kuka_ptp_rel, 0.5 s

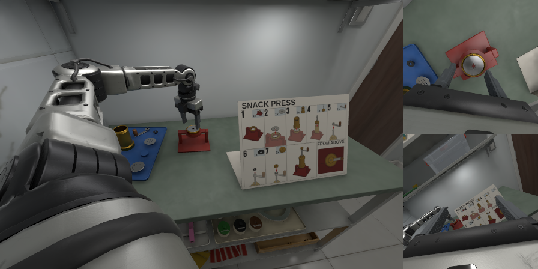R joints 55 44 -7 135 -106 68 40, 407 -124 1218, 68 73 -7, 68 -66 -31, 110. L joints -47 99 42 88 -86 79 18, 413 518 897, 10 3 -99, 22 -97 -1, 66. Torso joints 344. Base. Head 50 36. Camera 97 67 1233, 52 62 -59, 76 -64 0

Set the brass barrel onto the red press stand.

R: PTP_REL {A1 -0.05, A2 0.01, A3 0.04, A4 -0.02, A5 0.03, A6 -0.02, A7 -0.05}
L: PTP_REL {A1 11.06, A2 -21.42, A3 7.67, A4 9.53, A5 -20.59, A6 19.18, A7 15.40}
L: GRIP(71.3)
